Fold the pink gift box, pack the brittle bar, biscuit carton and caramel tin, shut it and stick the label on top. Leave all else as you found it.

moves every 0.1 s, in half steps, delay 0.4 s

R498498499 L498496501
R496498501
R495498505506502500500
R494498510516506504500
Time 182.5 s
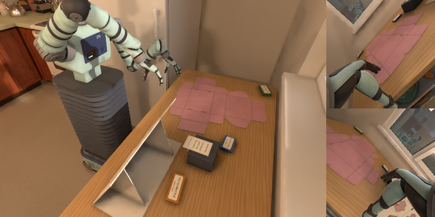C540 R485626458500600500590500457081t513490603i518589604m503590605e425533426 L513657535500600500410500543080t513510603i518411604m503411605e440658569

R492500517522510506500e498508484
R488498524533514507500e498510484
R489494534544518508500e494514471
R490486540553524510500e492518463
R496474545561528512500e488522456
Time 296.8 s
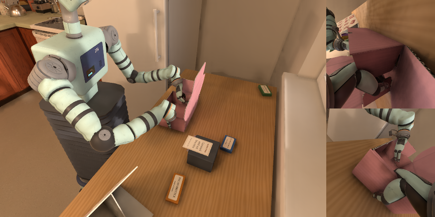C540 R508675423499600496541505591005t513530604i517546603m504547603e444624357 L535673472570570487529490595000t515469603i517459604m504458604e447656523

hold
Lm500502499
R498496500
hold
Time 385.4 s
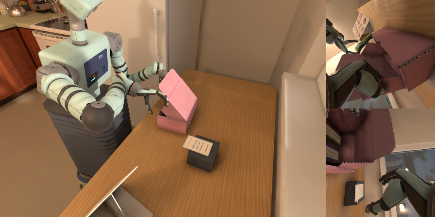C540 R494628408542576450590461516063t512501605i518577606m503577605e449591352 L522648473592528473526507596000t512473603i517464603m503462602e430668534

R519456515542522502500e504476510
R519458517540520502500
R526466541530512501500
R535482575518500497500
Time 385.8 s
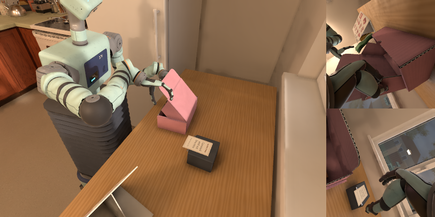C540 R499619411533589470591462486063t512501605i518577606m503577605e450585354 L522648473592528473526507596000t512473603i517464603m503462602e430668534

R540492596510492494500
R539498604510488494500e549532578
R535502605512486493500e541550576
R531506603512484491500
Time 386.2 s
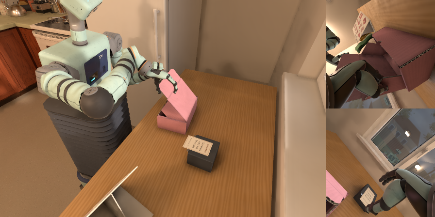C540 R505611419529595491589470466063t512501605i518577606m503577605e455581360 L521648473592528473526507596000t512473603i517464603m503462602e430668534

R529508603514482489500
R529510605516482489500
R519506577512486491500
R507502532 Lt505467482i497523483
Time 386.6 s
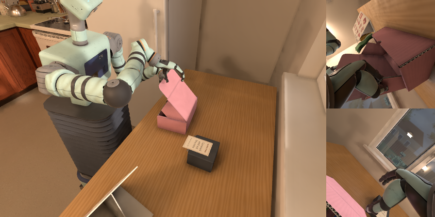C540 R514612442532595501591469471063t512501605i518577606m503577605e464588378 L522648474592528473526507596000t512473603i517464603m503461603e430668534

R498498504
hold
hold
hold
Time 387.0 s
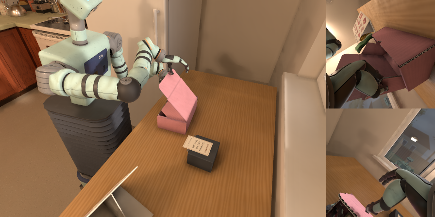C540 R519614462536592513592467478063t512501605i518577606m503577605e467593388 L522648474592528473526507596000t512473603i517464603m503461603e430668534

R486510501
R474524503
R468536507
R468546509
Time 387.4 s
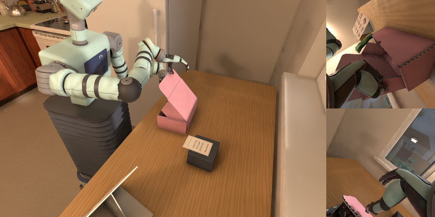C540 R519614462537592513592466478063t512501605i518577606m503577605e467593388 L522648474592528473526507596000t511473603i517465603m503461602e430668534

R476554507
R486558505t499496499
R492538500
Rt499495499
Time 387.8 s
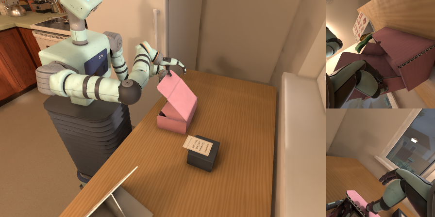C540 R514620463537592513591466478061t513504605i518577606m503577605e467598389 L522648474592528473526507596000t512473603i517465603m503461602e430668534

Rt498493499
hold
Rt498493500 Lt503473488i498518488m501506497
R498502500 Lt501490497i499506497m501502499
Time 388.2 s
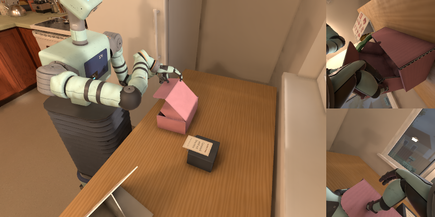C540 R512629464537592513592466478059t514505604i518577606m503577605e466603389 L522648473592528472527507596000t512473603i517465603m503461602e430668534

Rt498494500 L496494500t500501500i500499500m500499500
Lt500501500i500499500
L492494500t499501500i499499500m499498500
Rt499499499 L472492507t499501500i500498500m500497500
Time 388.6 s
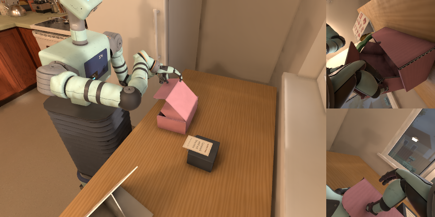C540 R512629464537592513592466478063t513501604i518577606m503577605e466603389 L522648473592528473526507596000t512473603i517464603m502461603e430668534

L453492516t500504500i500491501m499492501
R498498498t499503500 L443490521t500507500i500484502m500487502e451498520
Rt498505500e502494498 L445488524500498500500t501505500i500485501e449496514
Rt499505500 L476492535500486500500t501501501i500490501m501492502e458496510
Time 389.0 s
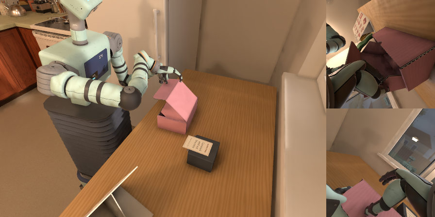C540 R512629464537592513592467478068t513496604i518577606m503577605e466603389 L520647474592528473526507596002t512476604i518462604m502460603e428668535

R500500498500500500500t499501500i500504500m500504500 L508496546500474500500i500494500m501495501e476494511
R498504500505500512500t499493500i500509499m500509500 L528498549500470500500t500499500i500495500m501495500e492498504
R494508500509500524500t499489499i500510499m500510500 L536500542500472504500t500497500i500498500m501498500e512500501
R492510500511500528500t500490498 L545502524499486520500
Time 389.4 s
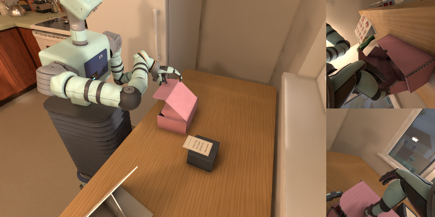C540 R512629464537592513592466478066t512498604i518577606m503577605e466602389 L509646480593528475524507597021t512482604i518448605m502447604e417667539

R492510500513500529500t500493498 L550504508496500538500
R492512500513500529500t501496498 L552504500492506546500
R492512500511498530500t501498499 L554506500492506546500
R492510500511498530500t501501500 L554506502492506546500e605464525
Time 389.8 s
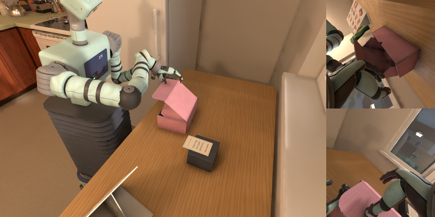C540 R511631464525595517595479477081t512492604i518587605m503586605e466602388 L516646490595532493504508600024t513479604i518443605m503443605e421667541

R490508500511500526500t500504501i500499500m501499500 L552504500492508548500e601458520
R486508503t501504502i500501500m501501500 L552504498492508548500e597452514
R482508505t500504502 L556506496492508546500e594450504
R478508507498500496500t501503501m500501500 L569512477492508546500e601450478
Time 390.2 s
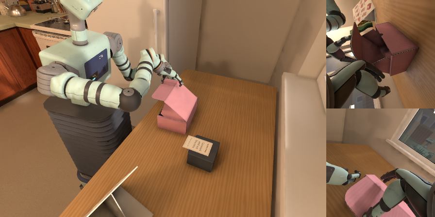C540 R509634465503596526597504477081t513488602i518588605m503588605e466604387 L528649490578561487504515599022t513478604i518443605m504443605e445661548

R478506507498500494500t500503500 L584516452492508546500e610446447
R480502505496500490500 L589518440494506546500e611438425
R480502505495500486500 L581518434494508544500e602430409
R486504505493500482500m500497501 L543522422499518530500e576440407
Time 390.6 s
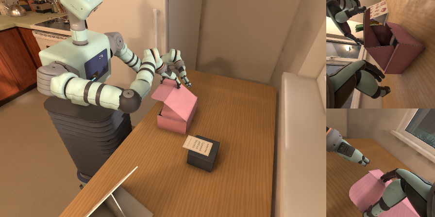C540 R506637466495595530596512477081t513492604i518589604m504590605e466605387 L541653489550584478503523597022t513478604i518443605m504443605e467650548

R492504502493500482500 L498526410505530516500e550458410
R492502500496500490500 L468524409512538507500
Rt500498500m500496501 L454520418516538505500
R498498498500500500500t500496500 L451512442516532503500
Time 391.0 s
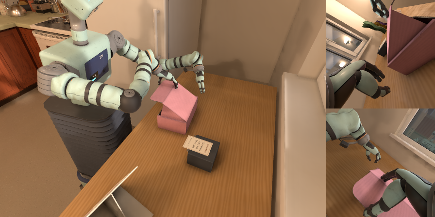C540 R503638467504596526597503476081t513494604i518589604m504591605e466605388 L558658476515594471502529596022t513478604i518443605m504443605e488636530

L455506468512524501500
R496498500m499496501 L471500487
Rt500499500
Rm499496501
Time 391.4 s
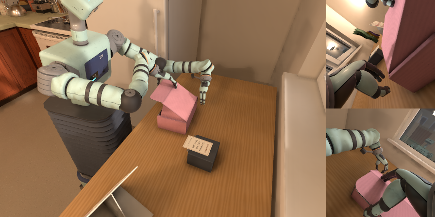C540 R503639467510597523597496476081t513493604i518589604m504591605e466606389 L551664458501597478526521594022t513478604i518443605m504443605e493631516

hold
hold
hold
hold
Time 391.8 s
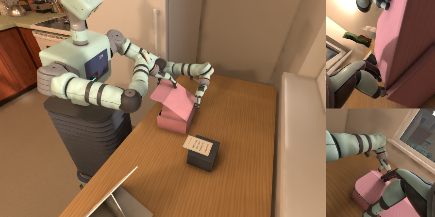C540 R503639467510597523597496476081t513490603i518589604m503590605e466606389 L547665455499598482533518593022t513478604i518443605m504443605e492632515

Rm500496500 L496496498
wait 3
R498504498495500484500t500504501i500498501
R500510498489500470500t500507502i500495502
R502510496487500467500t499508502
R506510496486500465500t499509502i500494501m500495500
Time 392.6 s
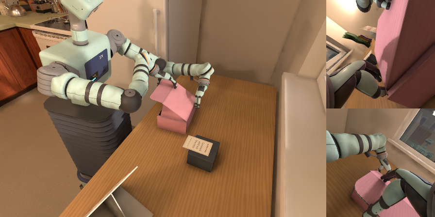C540 R503639467510597523597496476081t513490603i518589604m504589605e466606389 L547665455499598481533518593022t513478604i518443605m504443605e492632515

R510508494486500465500 L498496498500502500500
R514508491486500465500i500499500m500497500e500504506
R522510489487500469500t498507502i500501500m500500501
R529510487489500472500t498505502m500500501 L496498500
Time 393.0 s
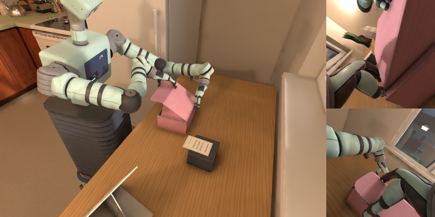C540 R504641467530594516594474478081t514491604i518585606m503587605e466608391 L547665455499598481533518593022t513478604i517443605m504443605e492632515

R533512485493500482500t499503501i500499500m500499500
R533514485498500492500i500501500m500499500 Li501500501
R525510487498500492500t499512504i500495502m500497500 Li502500501
R518506491496500490500t499520505i500491502m500495500e502490502
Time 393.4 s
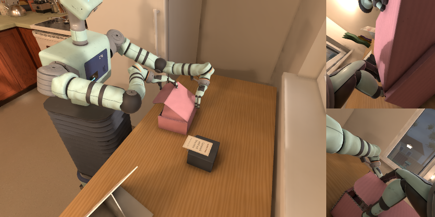C540 R508643465552585507584450482081t514488603i518584606m504585605e465609392 L547665455499598481533518593022t513478604i517443605m504443605e493631514

R510496494500500500500t499521505i499488503
R502488496505500514500t499520504m500495500
R502488498505500514500t499518503i499492501m500496500 Li501501499
R502492498502500508500i499491501
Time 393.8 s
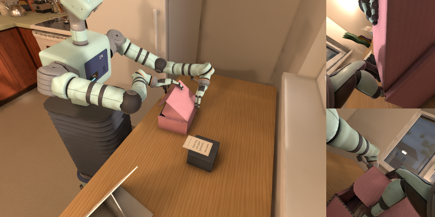C540 R514645463559580505580442483081t514486602i518587605m504584605e466608392 L547665455499598481533518593022t513478604i518443606m504443605e493631514

R502494496502500504500t500508501m500495500
Rt499500500i500497499m500498500
R498500498i500499499
R496502500500500498500i500499499
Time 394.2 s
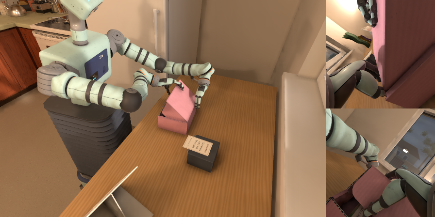C540 R515644462554584506583448482067t514500606i517579607m504579605e466606391 L547665455499598481533518593022t513478604i518443606m504443605e493632515

R496504500498500496500i500498500m500499500
R494506500498500494500t500502500
R492508500496500490500 Li499500500
R492510500495500486500i500498500
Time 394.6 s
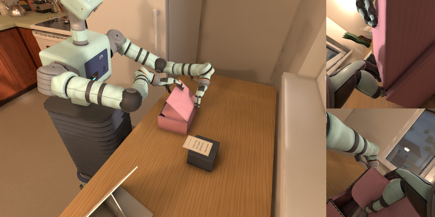C540 R516644462553585507584449482065t513500606i518577606m504577605e466606390 L547665455499598481533518593022t513478604i518444605m504443605e493632515

R494506500498500490500t499503500i500497500
Rm500498500
R498500498
Rt499504500i500497500 Li501500501
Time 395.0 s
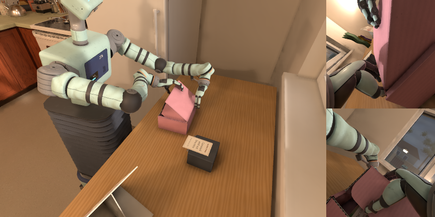C540 R515646463558582505581444483065t514499606i518577606m504577605e465609391 L547665455499598481534518593022t513478604i518444605m504443605e493632515

Rm500498500
R498500498498500498500i500496500
R496506500495500488500m500497500
R494512502493500478500t499505500e490538508
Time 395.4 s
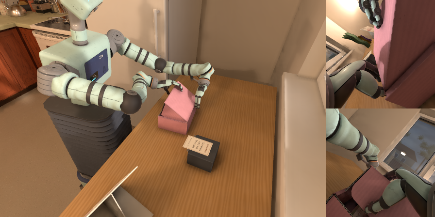C540 R515647463560580504580442483065t514499605i518577606m504576605e465610392 L547665455499598481534518592022t513478604i517443605m504443605e493632515

R492516502493500480500e488546507 Li500501499
R490516502495500488500e490534504
R490506500502500506500t500505500i500495500m500497500
R488498499509500524500t500504500i500496500m500498500
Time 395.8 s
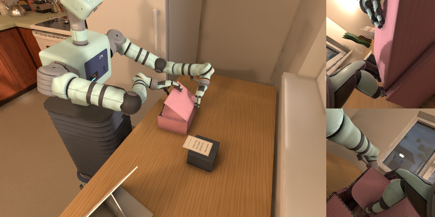C540 R515648463566575502574435485063t513500605i518576606m504575605e464614393 L547665455499598481534518592022t513478604i518443606m504443605e493632515

R482502499511500532500t500501500i500499500m500499500
R478508501511500530500t500499500i500501500m500501500e497496486
R480516503509500522500t500496500i500502500m500501500
R482524503507500516500t500496500i500502500m500501500
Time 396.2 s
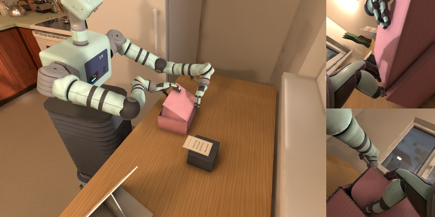C540 R513650463563578503577438484061t514502605i518575605m504575605e463618392 L547665455499598481534518592022t513478604i518444605m504443605e493632515

R484530503
R490530502t500499500i500501500
R494524500t500501500
R496518500t500501500
